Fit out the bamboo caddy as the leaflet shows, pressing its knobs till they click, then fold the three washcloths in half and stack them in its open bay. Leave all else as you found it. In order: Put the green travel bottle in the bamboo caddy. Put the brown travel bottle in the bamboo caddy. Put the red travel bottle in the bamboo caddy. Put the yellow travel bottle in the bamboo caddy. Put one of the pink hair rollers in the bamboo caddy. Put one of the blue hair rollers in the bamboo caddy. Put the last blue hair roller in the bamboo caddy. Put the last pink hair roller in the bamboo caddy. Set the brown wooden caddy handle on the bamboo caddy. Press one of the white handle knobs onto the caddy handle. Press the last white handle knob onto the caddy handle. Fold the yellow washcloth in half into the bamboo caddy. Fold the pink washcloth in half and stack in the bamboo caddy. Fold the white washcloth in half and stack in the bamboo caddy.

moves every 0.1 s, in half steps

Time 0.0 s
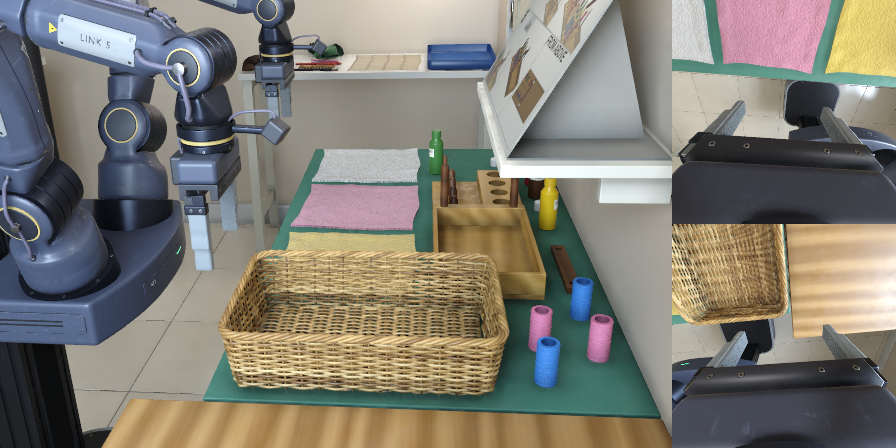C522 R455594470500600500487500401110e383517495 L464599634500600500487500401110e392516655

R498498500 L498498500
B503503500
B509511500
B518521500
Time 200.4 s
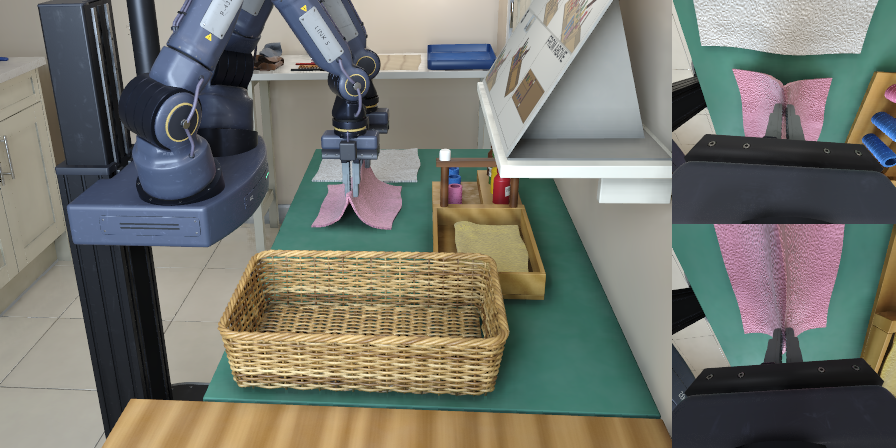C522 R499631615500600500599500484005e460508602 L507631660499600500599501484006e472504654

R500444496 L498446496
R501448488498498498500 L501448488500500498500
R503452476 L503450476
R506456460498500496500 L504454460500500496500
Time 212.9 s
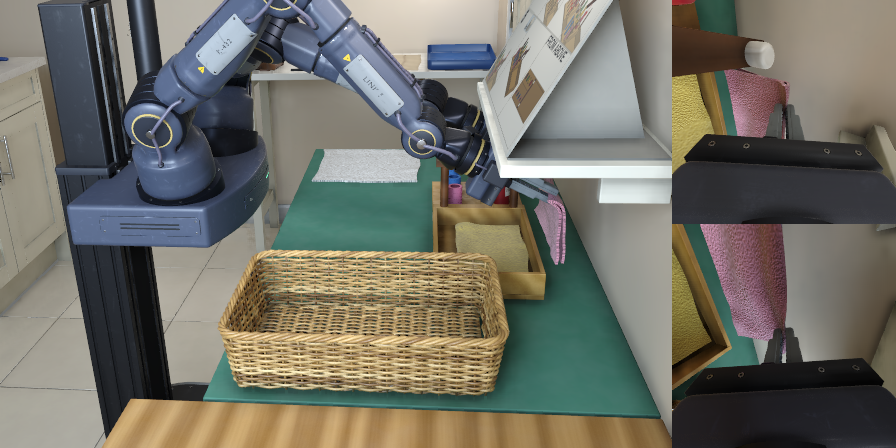C522 R581607538589545489544411494005e477521547 L587607583589545489545411495005e463547600

R518508501500500500500 L516510501500500500500
R510514502500500502500 L510512500500500502500
R504512500500500504500 L504512502500500502500
R502508500 L502508502500500502500
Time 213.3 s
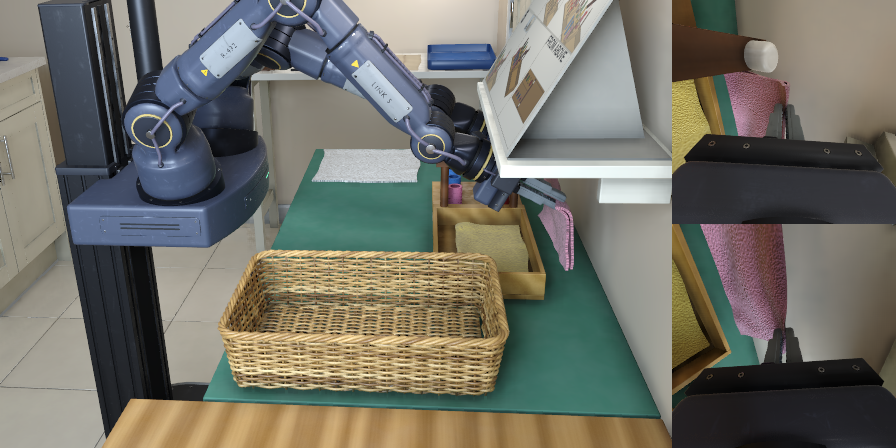C522 R583610538588547489546412494005e479523547 L589609583588546489546411495005e466550600

R500502502 L500504502500500502500
R498500502
R498500502
L498498502500500500500
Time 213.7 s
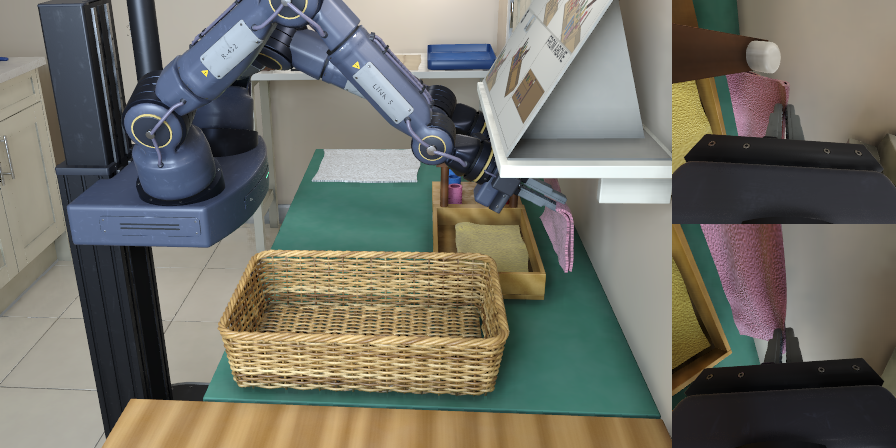C522 R583610538588547489546412494005e480524547 L589610583588547489547412495005e467550601

hold
hold
hold
hold
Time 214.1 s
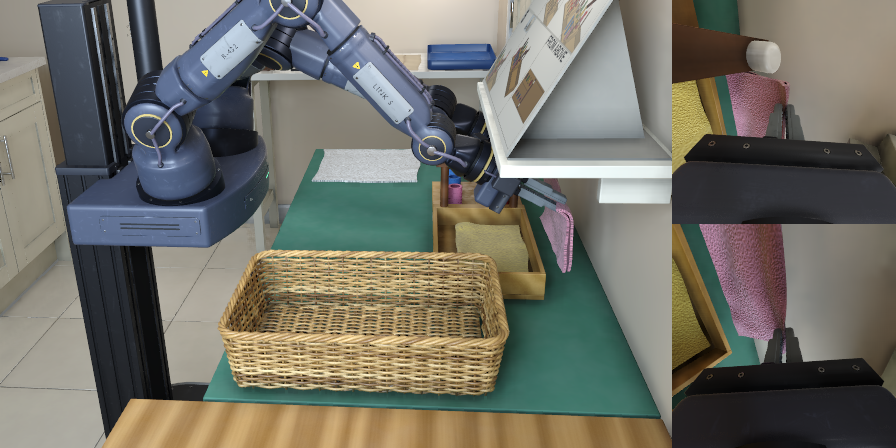C522 R583610538588547489546412494005e480524547 L589610583588547489547412495005e467550601

hold
hold
R494500502500500502500 L494502504500500502500
R490504504500500504500 L490506504500500504500
R482508505500500508500 L482510503502500506500
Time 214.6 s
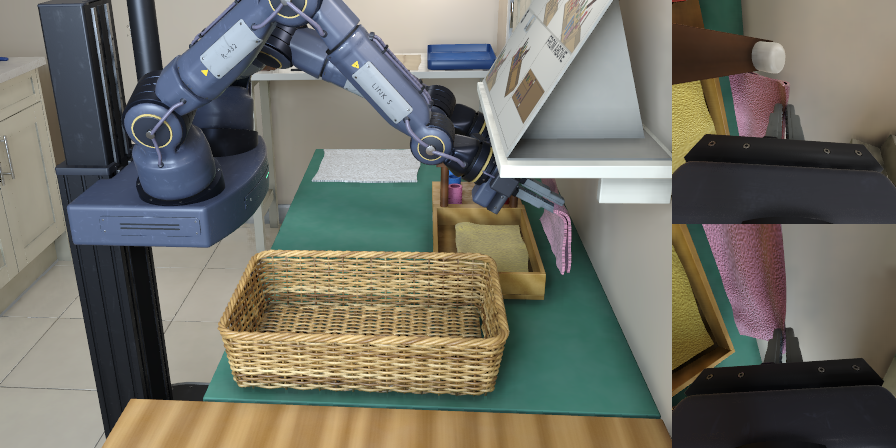C522 R582611538587549489548413494005e479524547 L588611583587549489549413495005e467549601

R474510505500500510500 L476512505502500508500
R468510507501500512500 L468510507501500512500
R462510506501500514500 L462508506501500514500
R460510506501500516500 L460510506501500516500
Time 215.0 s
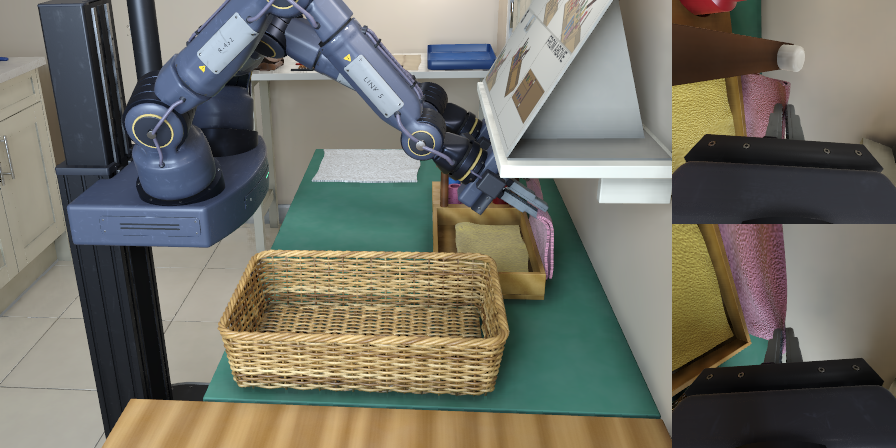C522 R575614539582557490557418493005e477521549 L581614584582557490556418493005e465545602

R458510506501500516500 L458512506501500516500
R456514508501500514500 L456514508501500516500
R456516506501500514500 L454516508501500514500
R456522506501500514500 L456520508501500514500
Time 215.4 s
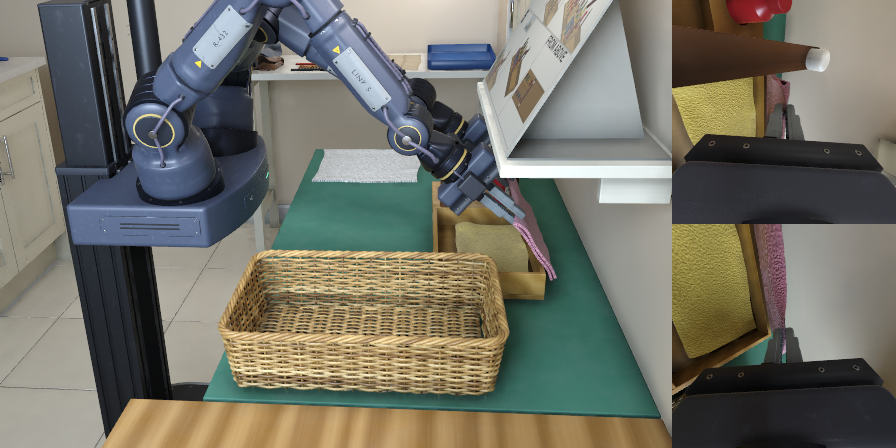C522 R566618540575566491565425492005e474517550 L572617585575565491565424492005e462538604

R456524508501500514500 L456524506501500514500
R456526508501500512500 L456528506501500512500
R458528506502500510500 L458530508502500510500
R462532504502500510500 L462532508502500510500
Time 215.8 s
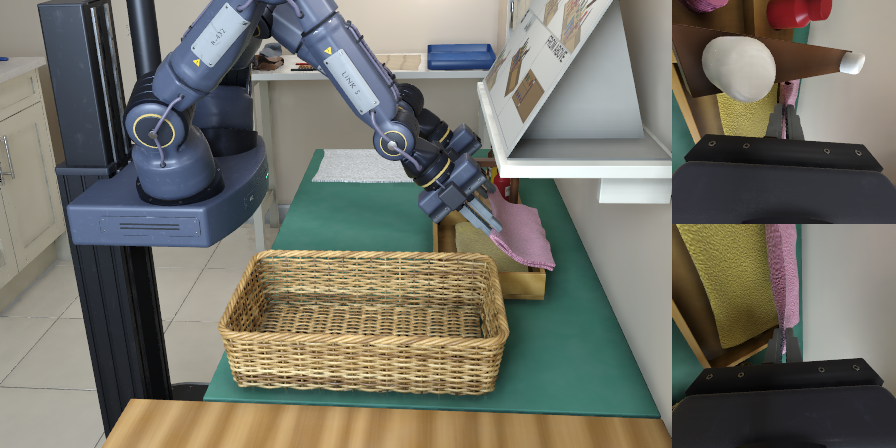C522 R557624541569572491571430491005e473516550 L563624586569572491571430491005e460536604

R466534506501500512500 L464532506501500512500
R468534507499500512500 L466534506501500512500
R468532505500500510500 L470534505502500510500
R474530505502500508500 L474532505502500510500
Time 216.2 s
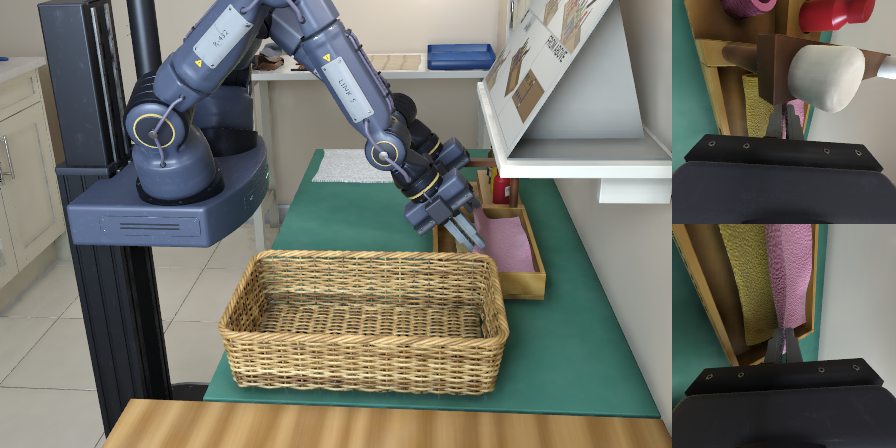C522 R551631542563577492576436491005e475517550 L557631587563577492576436490005e460536604

R478528503502500508500 L476528503500500508500
R480526505500500508500 L480526505500500508500
R482524505500500508500 L482526505500500506500
R486522503 L486524505500500506500
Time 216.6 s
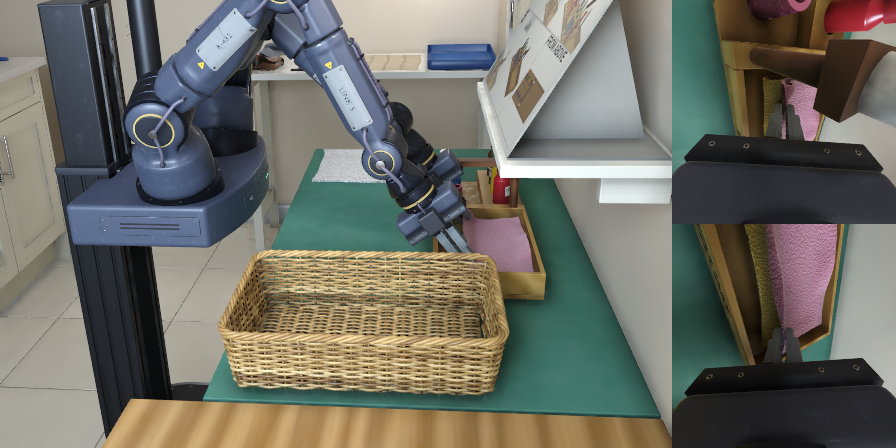C522 R547637542559580492580441491005e477519550 L553637587559580492580440490005e461537604

R488520501502500504500 L488520503502500506500
R490514502500500504500 L490514502
R492508502500500504500 L492508502500500502500
R496504504 L496504502
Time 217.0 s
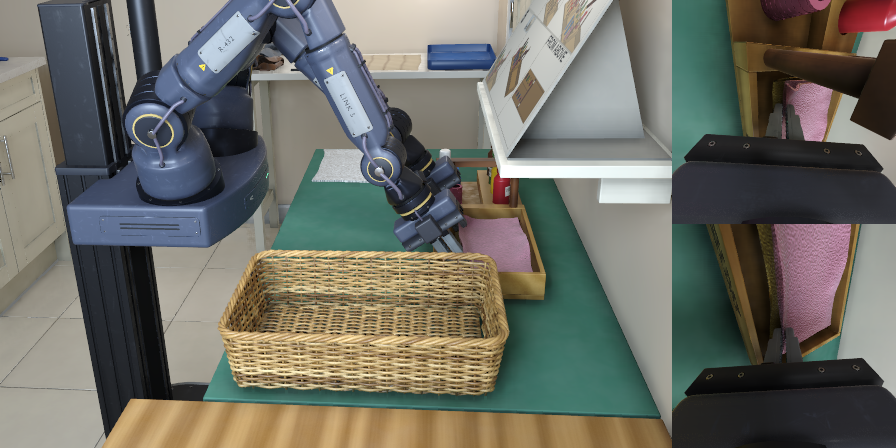C522 R545640542557582493581443490005e478521550 L551640588557582493581442490005e462538604

hold
R498500502 L498500502
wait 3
R496498504 L496498502
R494496504 L494496502
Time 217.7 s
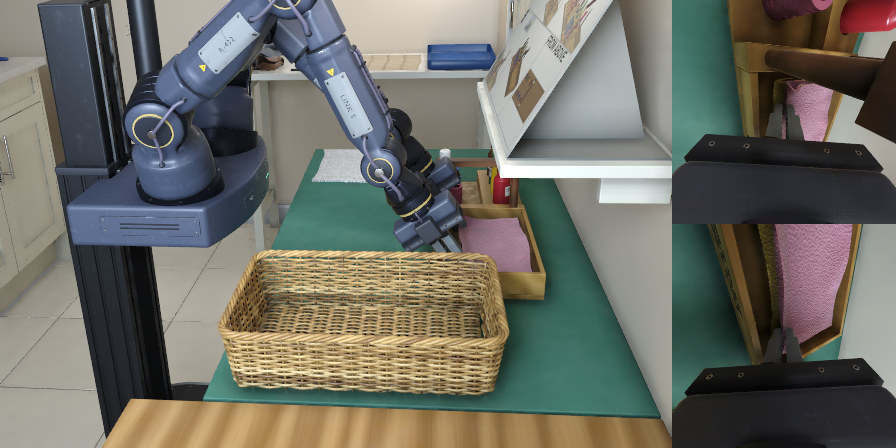C522 R545641542557582493581443490005e478521550 L551641588557582493581442490005e462538604

R492494504 L492494504
R492494504 L490494504
R492494504 L492496504
L494496502
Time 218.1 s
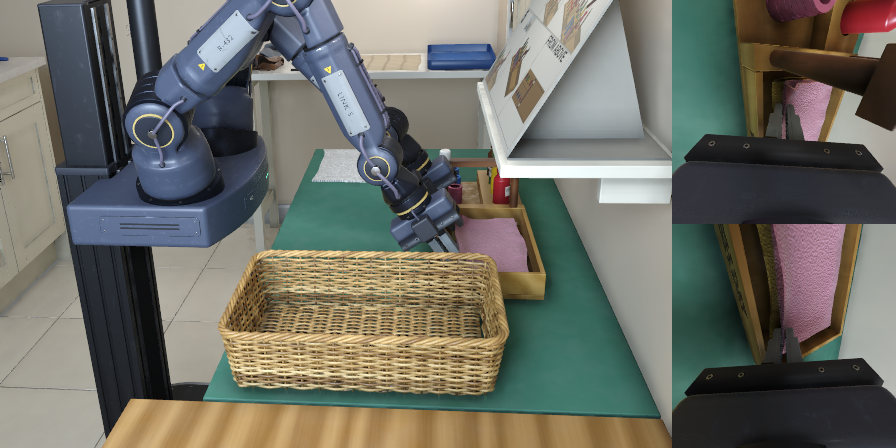C522 R544640543557582493581443490005e478520550 L549640588557582493581442490005e461537604

R496496502
hold
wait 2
R498496502500500500511 L496496504500500500511
R496492502 L496492504
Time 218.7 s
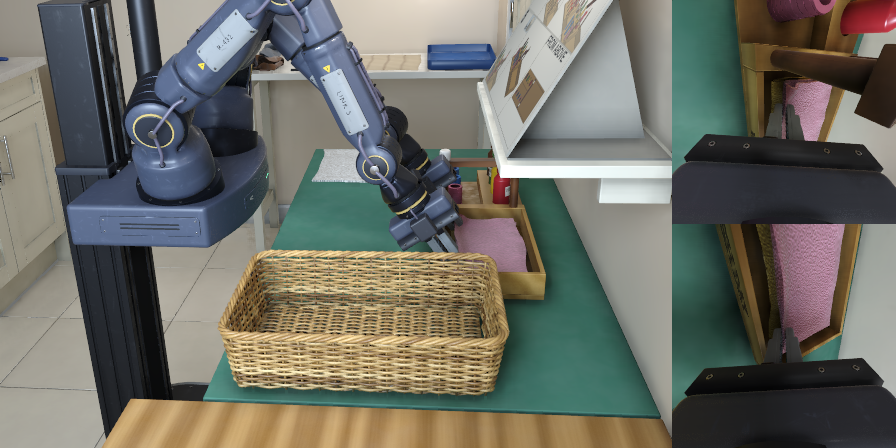C522 R544640543557582493581443490005e477520550 L549640588557582493581443490005e461537604

L498492502
R496494502500500500515 L498494502500500500506
R496492502 L494492502
R490486504 L490486504
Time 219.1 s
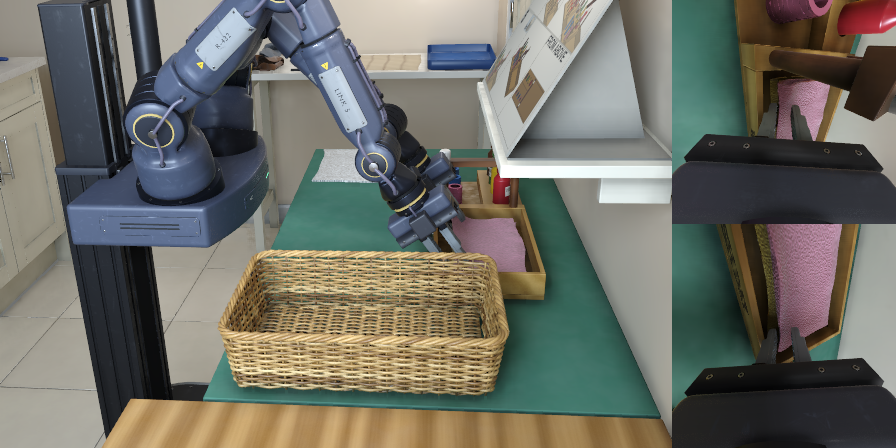C522 R543638543557582493582443490020e476519550 L549638588557582493581443490020e460536604

R486476503 L486478503
R482470503500500500508 L482470503500500500508e488476509
R478466505500500500500 L476466503
R472462505500500500520 L474462505500500500520
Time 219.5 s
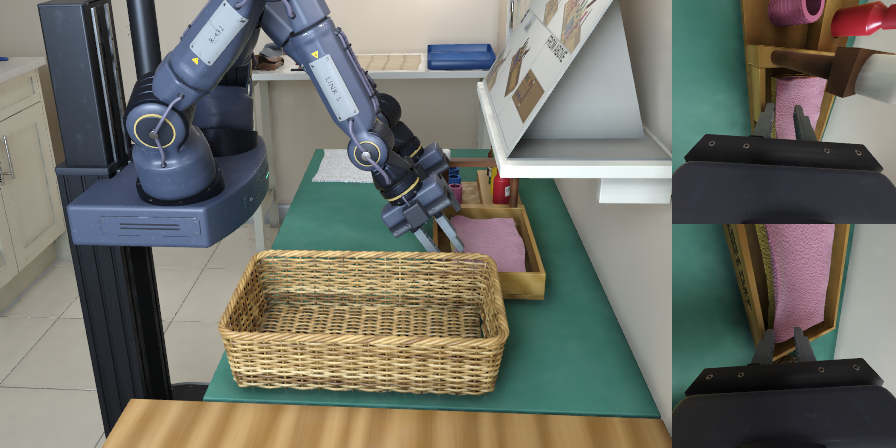C522 R540633543557582493581443490028e472514551 L545633588557582493581443490028e456530606

R470458507 L472458505
R470458505 L472456505
R476464505 L476464505
R482472505 L480474505
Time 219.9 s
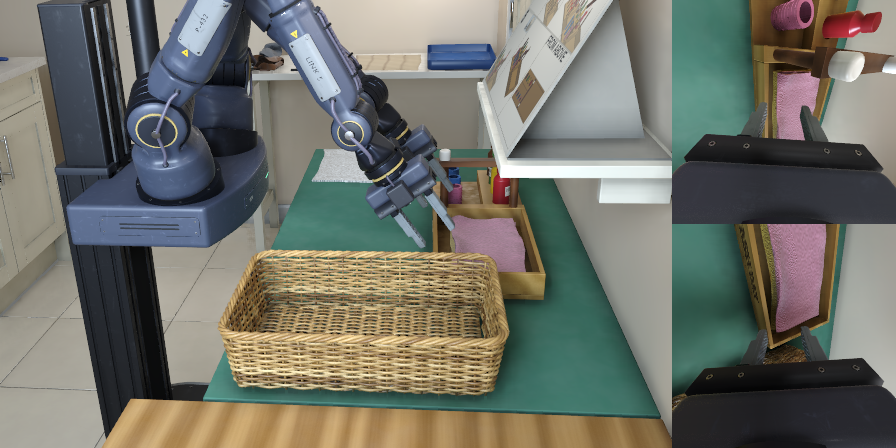C522 R534625544557582493581442490048e463507552 L539625589557582493581443490048e449524608

R488484503 L488484503
R494490502 L494490504
hold
R498496502 L498496502
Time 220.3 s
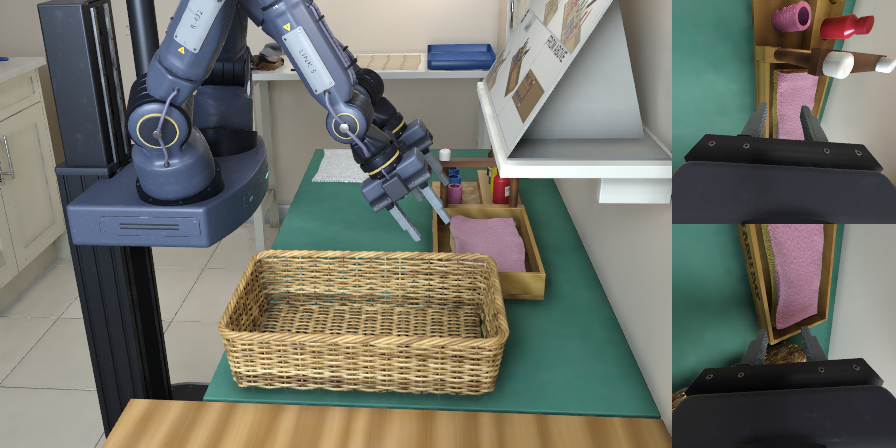C522 R532622544557582493581443490048e461506552 L538622589557582493581443490048e447523608

hold
hold
hold
R488494507500500506500 L488496507500500506500
R473490513501500512500 L473492513499500512500
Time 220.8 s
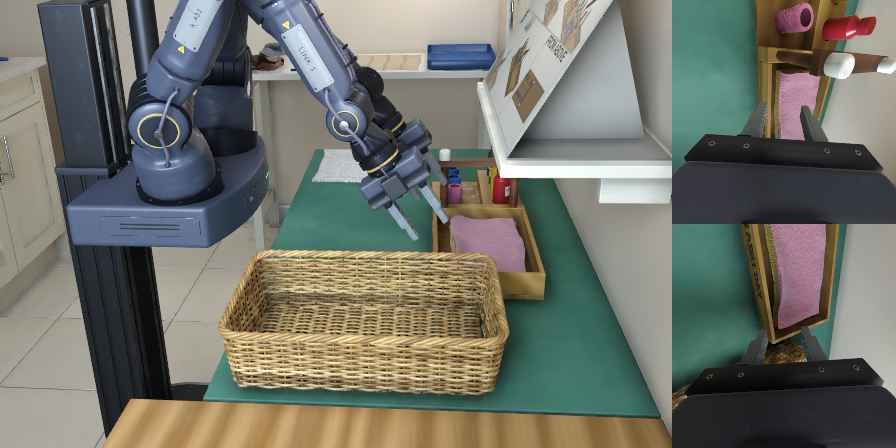C522 R531622545554584493583445490048e460505553 L536622590554584493583445490048e447522609

R461486520501500518500 L459486520501500518500
R451484526501500522500 L451484526503500522500
R448484534503500524500 L446486534503500526500
R450490544503500526500e482482549 L448490544503500526500
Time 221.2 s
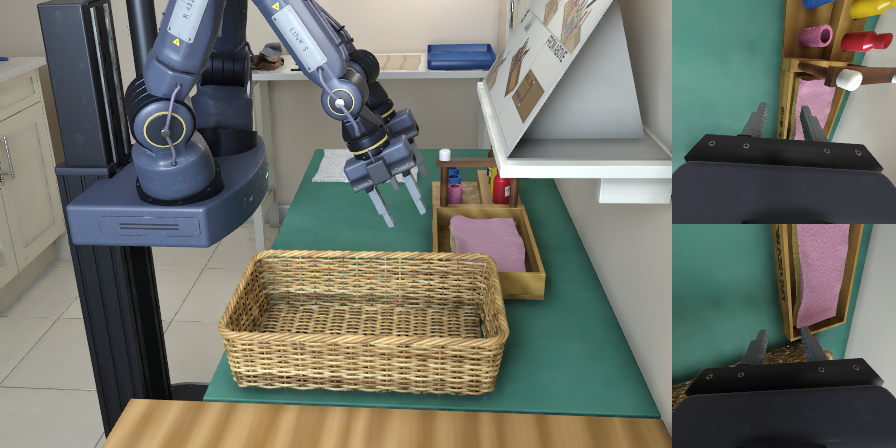C522 R521619551540591495591459489048e455500559 L526619596540592495591460489048e447514616

R455498562503500524500 L455498562503500524500
R458504580501500522500 L458504580503500522500
R460508588501500520500 L460508590501500520500
R462508592501500520500 L462508592501500520500
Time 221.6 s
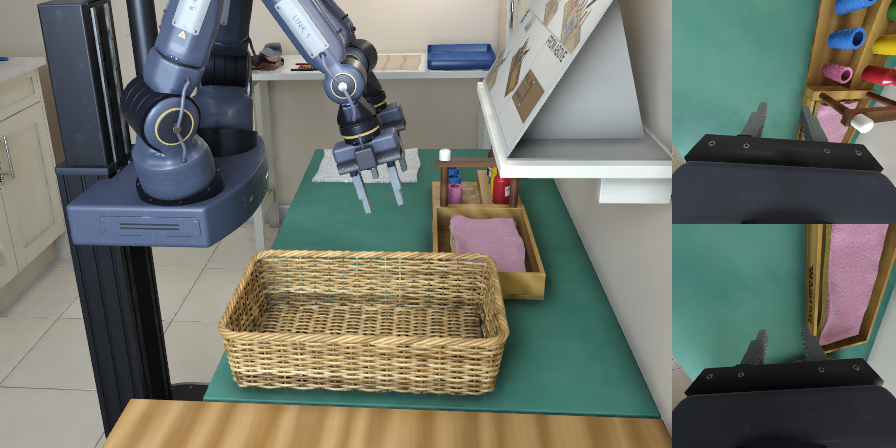C522 R512620568525597497596475489048e454499573 L518620613525597496596475488048e451507628

R466510593501500518500 L468510593501500518500
R476512595501500514500 L476512595503498514500
R486512599502500510500 L485514601504498510500
R493514604502500506500 L493514604502500506500
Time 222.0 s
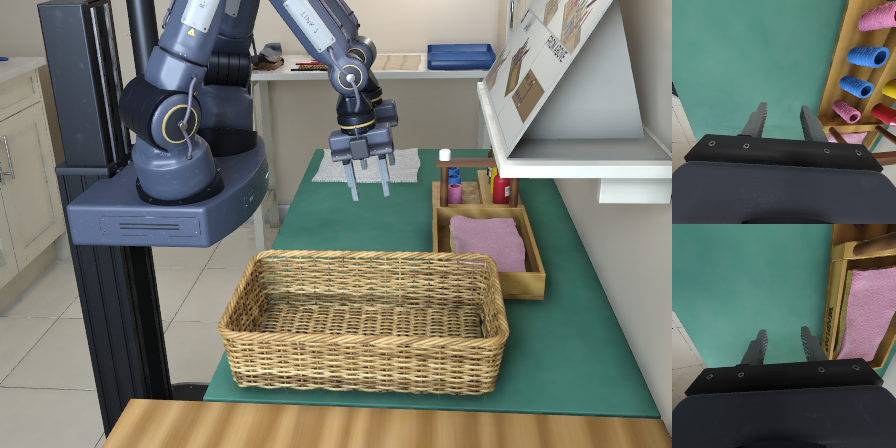C522 R508623588516599497598484488048e454500586 L514623634516599498598484488048e458502640

R497516606502500506500e505520572 L497514606500500504500
R497514604e503522570 L497514602500500504500
R497514604502498504500e501524566 L497514604502500506500
R497514606502498504500e501528564 L497514606502500506500
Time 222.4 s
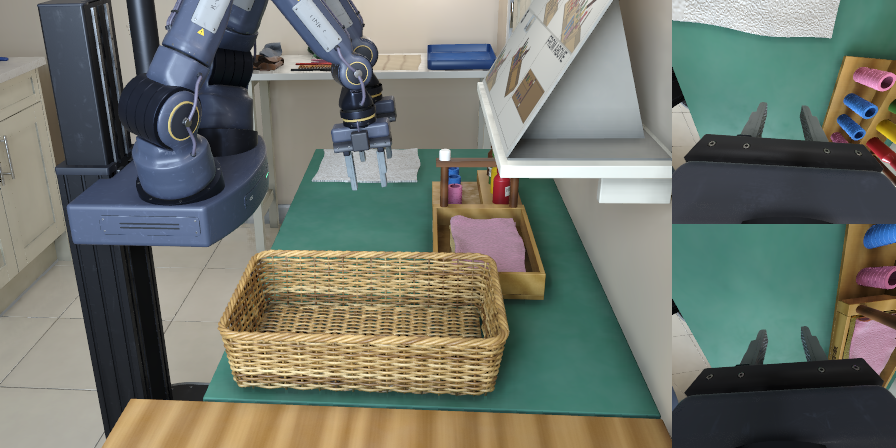C522 R508626611512599498599488489048e455505602 L514626656512599498599488488048e466500655

R497514602502500504500e499530560 L497514602502498504500
R497514604502500504500e499532560 L497514602502498504500
R497514602502500506500e499536558 L497514602502500504500
R497516604 L497514604502500504500
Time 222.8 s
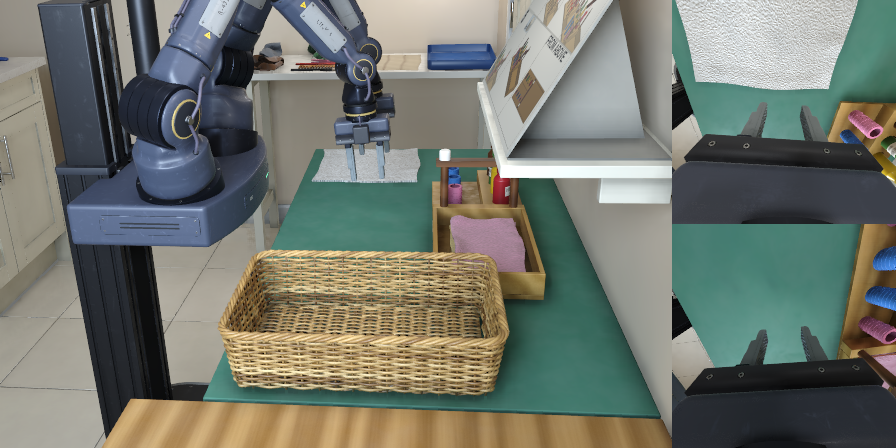C522 R508630633508600498599492488048e454512615 L514630678509600498599491488048e472502669

R497516602502500504500 L497514604502500504500
R497514604502500504500 L497514604502500504500
R497514602502498504500 L497516602502498506500
R497514602502498504500 L498514600
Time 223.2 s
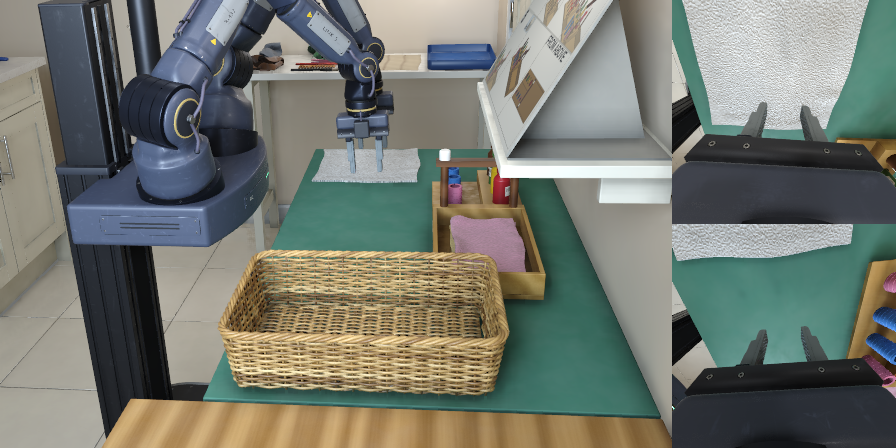C522 R508633656505600499599495489048e454521626 L514633701505600499599495489048e477505683

R497514602502500504500e504556548 L497514602502500504500
R498516598502500504500e504562548 L498514600500500504500
R496522586502500504500 L496520586500500504500
R497528572502500504500 L497526572502500504500
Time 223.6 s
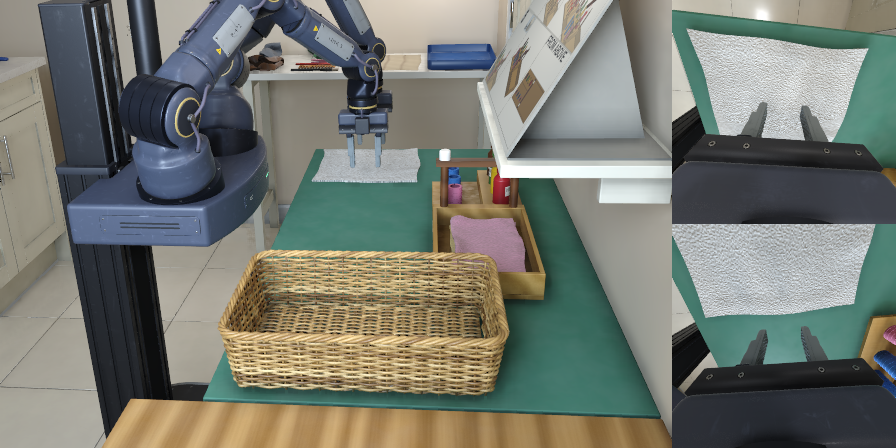C522 R508638676502600499599498489048e455533636 L514638721502600499599498489048e481511695

R498532556 L497532558
R498534542502500502500 L496534544502500502500
R497532528 L497532528
R497530516 L497530514
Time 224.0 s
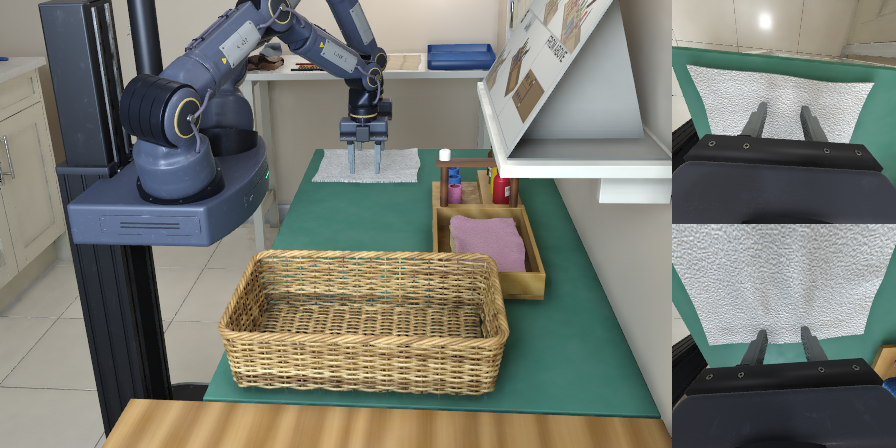C522 R508645684500600499599500489048e458544640 L514645730500600500599500489048e485518701

R498524506 L498524504
R498518500 L498516500
R498510498 L498510498
R498508498
